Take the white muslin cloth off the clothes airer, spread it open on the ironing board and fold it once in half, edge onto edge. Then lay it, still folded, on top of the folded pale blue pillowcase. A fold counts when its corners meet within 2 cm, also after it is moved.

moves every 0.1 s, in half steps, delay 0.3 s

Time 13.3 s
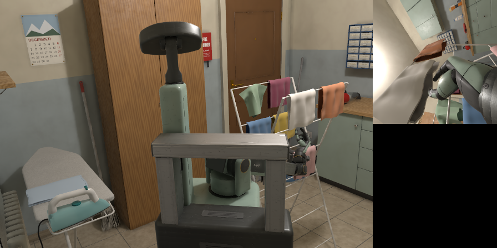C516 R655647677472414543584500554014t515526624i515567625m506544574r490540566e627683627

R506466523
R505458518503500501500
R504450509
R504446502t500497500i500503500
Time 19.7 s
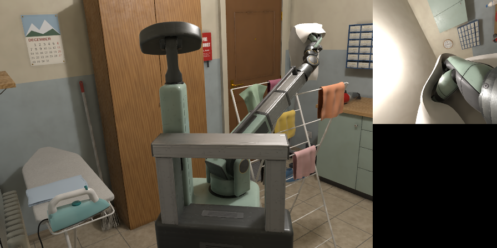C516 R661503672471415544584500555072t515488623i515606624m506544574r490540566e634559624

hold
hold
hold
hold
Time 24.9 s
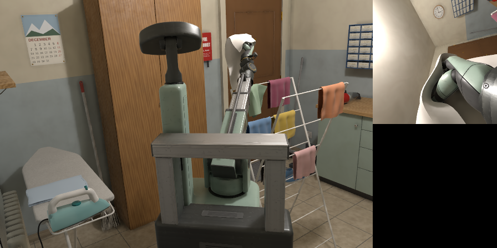C516 R574511706455419538565500576072t515488623i515606624m506544574r490540566e572565648

R330546481498474494500
R328546479498474494500
R328546479497474495500
R328546479498474497500
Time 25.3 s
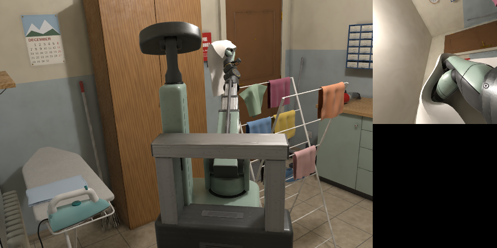C516 R547518704449420533555499584072t515488623i515606624m506544574r490540566e553571644

R328546479499476496500
R330546481498476494500
R330548478498474494500
R331546475498474494500
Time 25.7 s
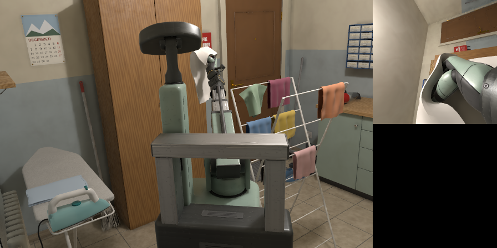C516 R519525700444422526543500590072t515488623i515606624m506544574r490540566e535577641

R332548470498474494500
R333548464498474494500
R335550457498472494500
R336550452498472494500
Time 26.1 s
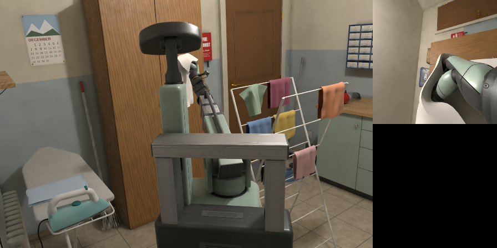C516 R492533696439423519530499595072t515488623i515606624m506544574r490540566e518583639

R339552445498472494500
R342552438500470493500
R345554432500470493500
R347552425501470494500
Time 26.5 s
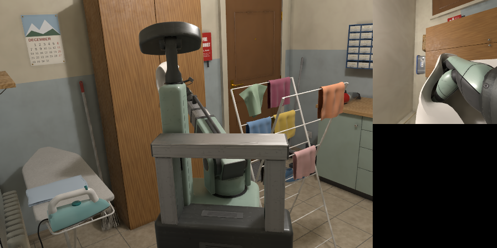C516 R465541689435425510516500599072t515488623i515606624m506544574r490540566e501589635

R353554419501470494500
R355554412501468494500
R360556409500468493500
R364554404502468492500
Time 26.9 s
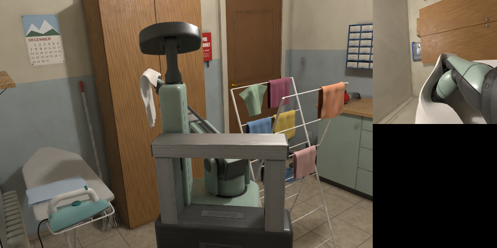C516 R440550677432427500500500600072t515488623i515606624m506544574r490540566e485595630

R366556400502468492500
R367554397503468493500
R369554400503470493500
R374552404501470494500
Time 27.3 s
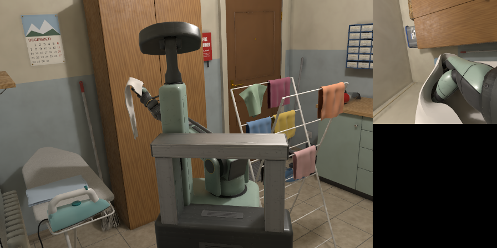C516 R417558662431429488483500599072t515488623i515606624m506544574r490540566e471602623

R389546416501474494500
R406538426501478494500
R428530445501482494500
R450520462
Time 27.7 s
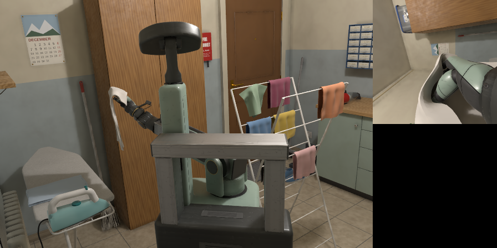C516 R397567646432431476468500595072t515488623i515606624m506544574r490540566e457608615

R471510479501492497500
hold
hold
R502500499
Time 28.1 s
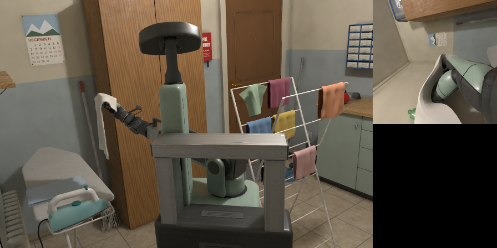C516 R385572637433432470459500591072t515488623i515606624m506544574r490540566e448612610

hold
R503498501
hold
hold
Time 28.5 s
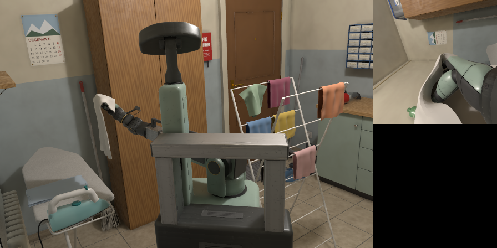C516 R384573636433433469458500591072t515488623i515606624m506544574r490540566e447612610

R504496502
R507496503
hold
hold
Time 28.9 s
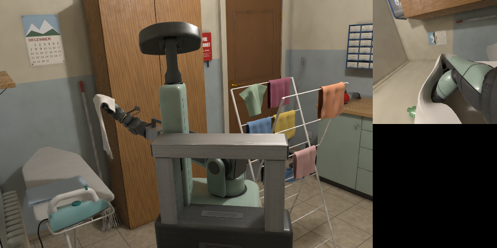C516 R384573636432433469458500591072t515488623i515606624m506544574r490540566e447612610

hold
hold
hold
hold
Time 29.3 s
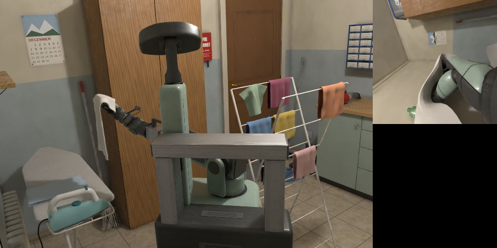C516 R384573636432433469458500591072t515488623i515606624m506544574r490540566e447612610

hold
hold
hold
hold
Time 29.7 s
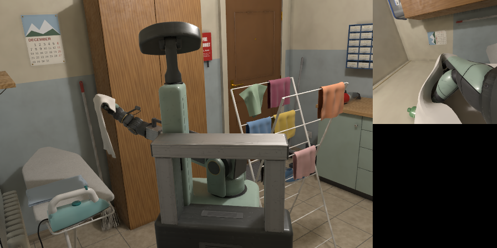C516 R384573636432433469458500591072t515488623i515606624m506544574r490540566e447612610

hold
hold
hold
hold
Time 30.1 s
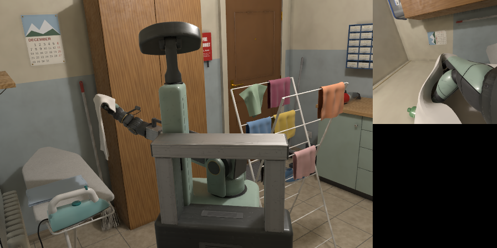C516 R384573636432433469458500591072t515488623i515606624m506544574r490540566e447612610

hold
hold
hold
hold
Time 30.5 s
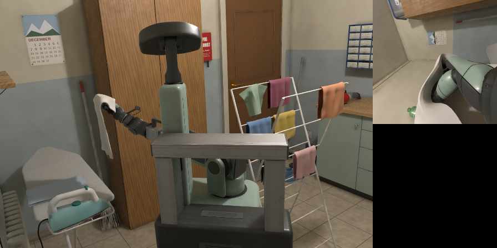C516 R384573636432433469458500591072t515488623i515606624m506544574r490540566e447612610

hold
hold
hold
hold
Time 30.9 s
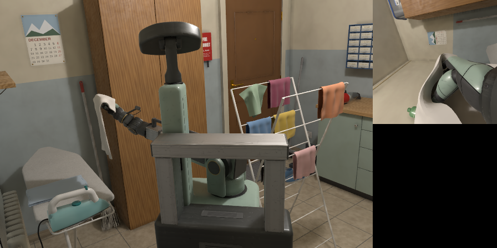C516 R384573636432433469458500591072t515488623i515606624m506544574r490540566e447612610

hold
hold
hold
hold
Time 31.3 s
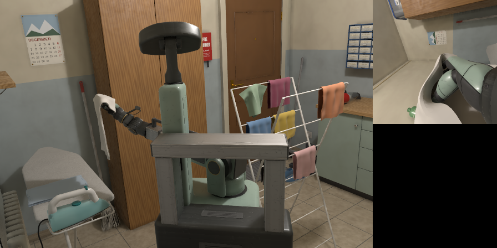C516 R384573636432433469458500591072t515488623i515606624m506544574r490540566e447612610

hold
hold
hold
hold
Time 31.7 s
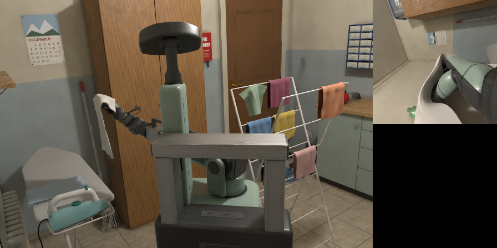C516 R384573636432433469458500591072t515488623i515606624m506544574r490540566e447612610

hold
hold
hold
hold
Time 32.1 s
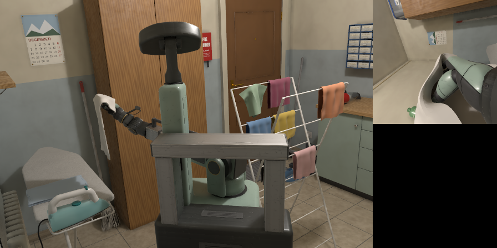C516 R384573636432433469458500591072t515488623i515606624m506544574r490540566e447612610

hold
hold
hold
hold
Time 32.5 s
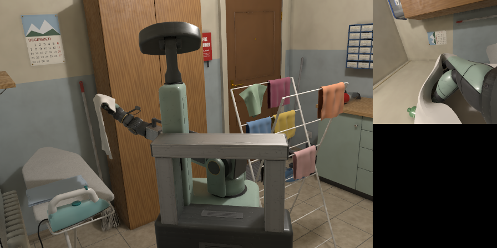C516 R384573636432433469458500591072t515488623i515606624m506544574r490540566e447612610

hold
hold
hold
hold
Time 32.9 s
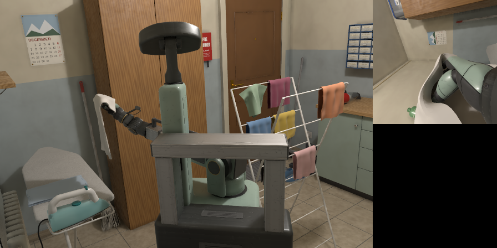C516 R384573636432433469458500591072t515488623i515606624m506544574r490540566e447612610

hold
hold
hold
hold
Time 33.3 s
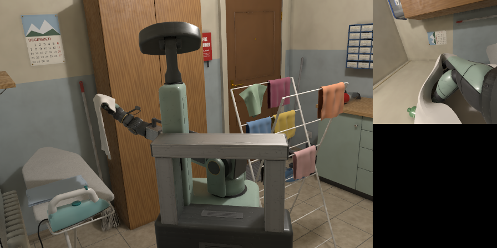C516 R384573636432433469458500591072t515488623i515606624m506544574r490540566e447612610

hold
hold
hold
hold
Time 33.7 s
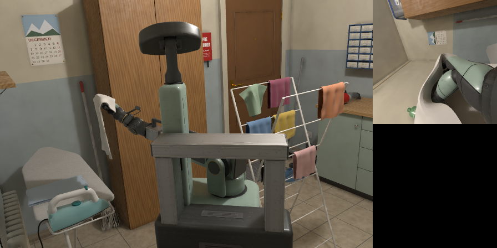C516 R384573636432433469458500591072t515488623i515606624m506544574r490540566e447612610

hold
R488504489502496499500
R469512475503494498500
R441526456504490495500
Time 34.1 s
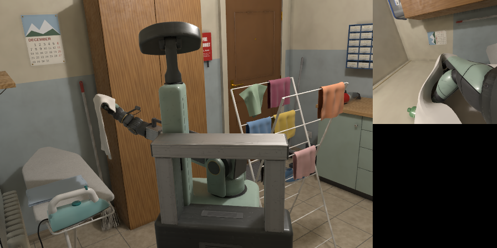C516 R384573636432433469458500591072t515488623i515606624m506544574r490540566e447612610

R418538440504486492500
R398550424507482488500
R383556413508480487500
R374560407508478487500
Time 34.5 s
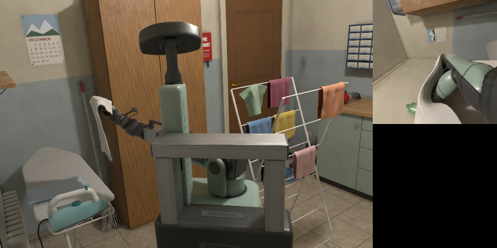C516 R378575631433435466455500589072t515488623i515606624m506544574r490540566e444613609

R369560403508480487500
R373558405508482487500
R376556408508486487500
R381554411508490490500
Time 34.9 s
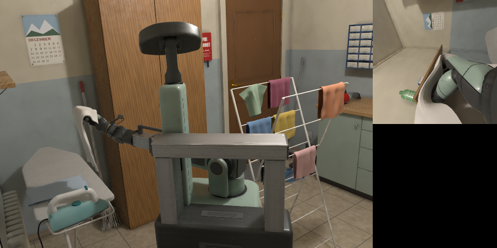C516 R359584617433440456446500584072t515488623i515606624m506544574r490540566e430618603

R384552415506494491500
R384550415506498491500
R385548414506500491500
R385548414506502491500
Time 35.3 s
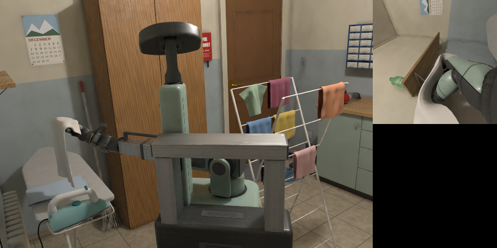C516 R339594602433446449440500580072t515488623i515606624m506544574r490540566e413624596

R390550417506502491500
R414558435506504491500
R445566455506506491500
R491572487508508490500
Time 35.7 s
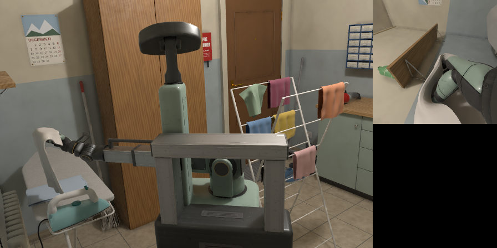C516 R321602588431451447440500580072t515488623i515606624m506544574r490540566e397629586

R528570512508508490500
R555568531508508490500
R567566541506508491500
R577564549507506488500
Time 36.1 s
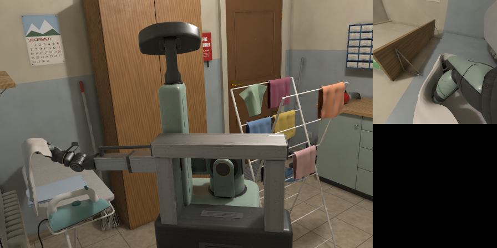C516 R312613582427456448442500582072t515488623i515606624m506544574r490540566e388636578

R586564555507504488500
R595560561508502487500
R598562562508500487500
R598560562508500487500
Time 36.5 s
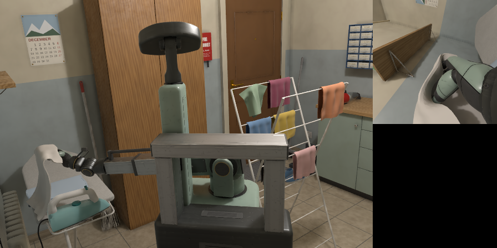C516 R322625588422462449445500584072t515488623i515606624m506544574r490540566e397643581

R598560562508500487500
R596562563508500487500
R596562563508500487500
R592566561510500483500
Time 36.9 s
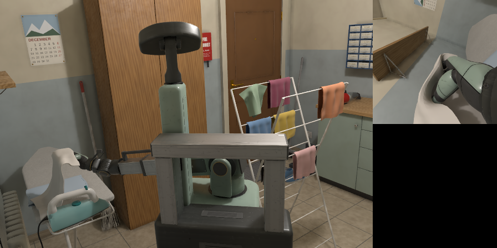C516 R337635597420470448446500584072t515488623i515606624m506544574r490540566e412648589

R589570556513500479500
R581578551516500474500
R575582546519498470500
R572582545521500467500
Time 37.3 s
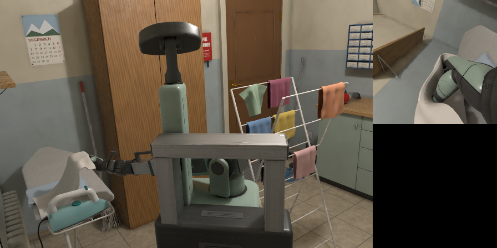C516 R351646607418479447446500584072t515488623i515606624m506544574r490540566e427654597

R572580545522500465500
R574574549522500465500
R578566551523500463500
R582556553525500461500
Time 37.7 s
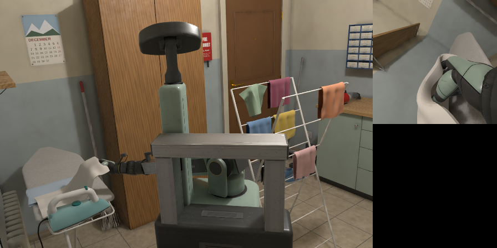C516 R363660614416498446446500584072t515488623i515606624m506544574r490540566e439657604

R586546555525500461500
R590536557525500461500
R594526560525500461500
R596516563525500461500
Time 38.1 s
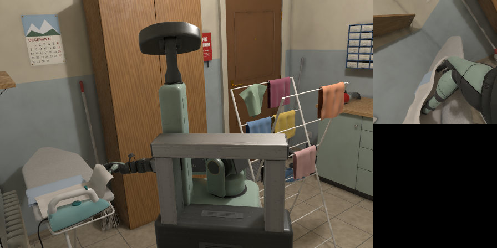C516 R375671622418521447446500584072t515488623i516606624m506544574r490540566e449658610

R598510562526500460500
R598504562526500460500
R594498560525500461500
R581496551521500467500
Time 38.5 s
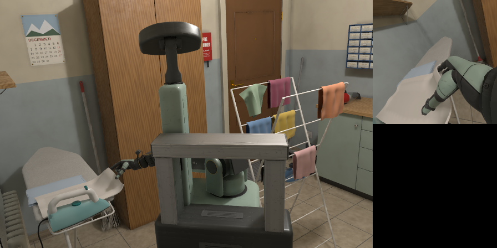C516 R389677632425544451446500584072t515488623i516606624m506544574r490540566e459652616

R564496541517500472500
R541496525
hold
R509498506
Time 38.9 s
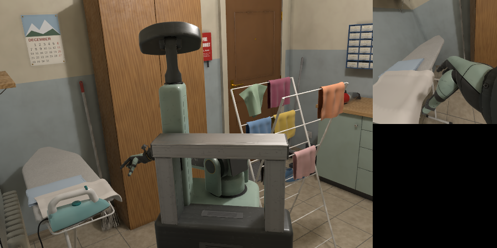C516 R404678641436564458446500584072t515488623i516606624m506544574r490540566e468645621

hold
hold
hold
hold
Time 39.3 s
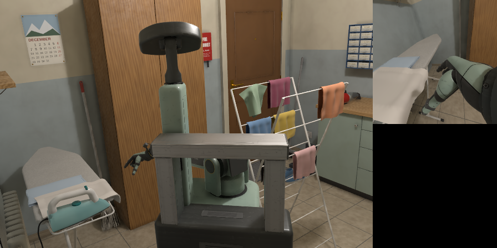C516 R407678643439569461446500584072t515488623i516606624m506544574r490540566e470642622

hold
R502498499
hold
hold
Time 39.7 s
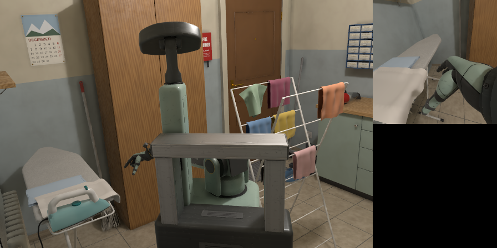C516 R407678643440569461446500584072t515488623i516606624m506544574r490540566e470641622

R491488497511488498500t500502501i500498501
R480478492521476495500i500496502
R468468488532462493500t500504501
R464462486536456492500t500506502i500489503m500500499r500500499
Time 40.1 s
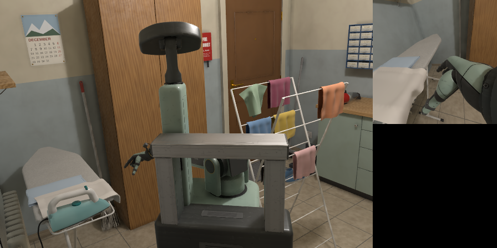C516 R407678643440569461445500584072t515488623i516606624m506544574r490540566e470641622

R460460484539452493500t500503501i500497501m500499500r500500499
R460458484539452493500t500505500i500497500m500499500r500500499
R460458484539452493500m500500501r500500501
R460458484539452493500i500498499r500500501
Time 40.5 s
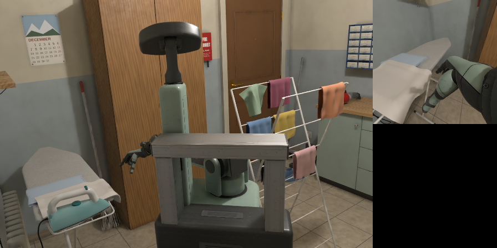C516 R403673641450578462430490571063t515493624i516598626m506544574r490540566e466638624

R462458483538452491500t499504500i499497500
R462458483538452491500t500509501i500492501m500500499r500500499
R462458483538452491500t500502500i500499500r500500499
R462458483539450493500t500503500i500498500r500500499
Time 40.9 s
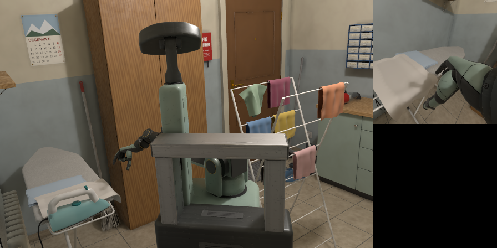C516 R396668639463587469414480547058t515497624i516596626m506543575r490540566e458630626

R463458482539450493500t500502499i500499499r500500501
R462460480539450493500t500504500r500500501
R462460480539452493500t500504500i500497500m500500501
R462460480538452491500t500505500i500495500
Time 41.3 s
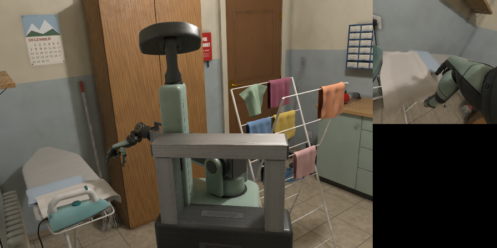C516 R390662636475595480404478518051t515502625i515592626m506543574r490540565e449623627

R463460482538452491500
R463460482538452491500t500504500i500496500
R463460482539452493500t500504500i500496500
R465460480539452493500t500504500i500495500
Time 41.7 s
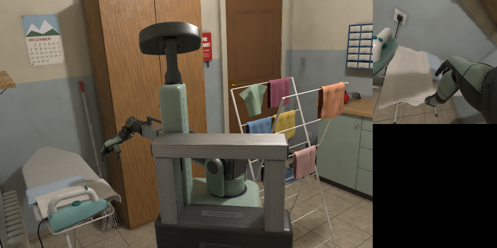C516 R384656634482598495403482487043t515507624i515587626m506543575r490540566e439615627

R466464482536456492500t500504500
R472468483532462493500t500503500i500496500
R480478489521474495500t500503500i500496500
Rt501514498i501485498m500500497r500500498
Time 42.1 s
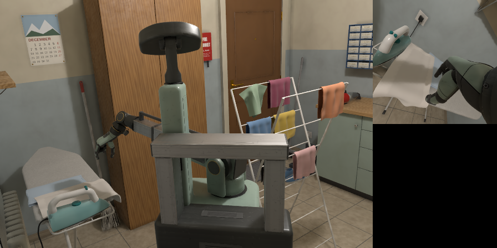C516 R379650631486598512409492459036t515512624i515582626m506543575r490540566e430606625

R499494498504494499500t500499500i500499500m500500499r500500499
Rt499498500i499503500r499500500
Rt499494501m500500501r500500501
Rm500500501
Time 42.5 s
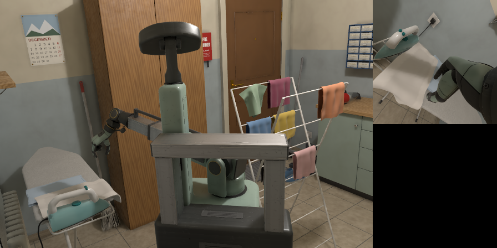C516 R375647630486597522416500446022t516520624i516572625m506543573r490540565e424601622

R500498500i500501500
R485506489497500499500
R468516474496500498500
R444530453494500495500
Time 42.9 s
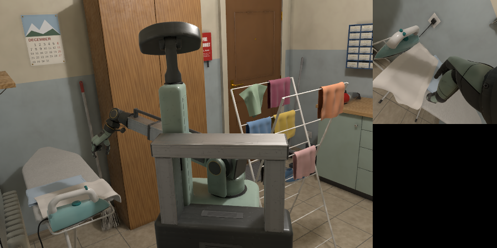C516 R375647630486597522416500446031t515515625i515578625m506543574r490540566e423601622

R424542438490500492500
R409550424489500491500
R400554418487500492500i500501500
R398554414487500492500
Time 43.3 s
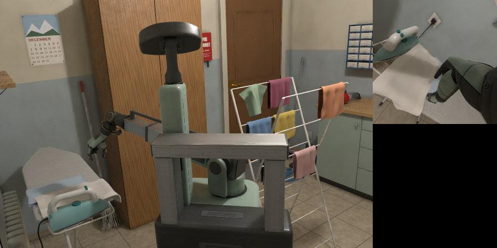C516 R369650625488597520416500446031t515515625i515578625m506543574r490540566e419603620

R397556413487500492500t500499500
R397556413487500492500
R395556414487500492500
R395556414486500490500
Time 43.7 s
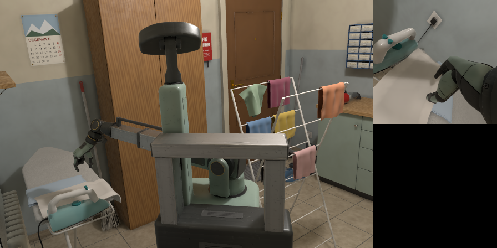C516 R354659612493599513416501446031t515515625i515579625m506543574r490540566e403609612

R398556414486500490500i500501500
R402554419487500492500
R409550424488500493500
R426544437491500494500
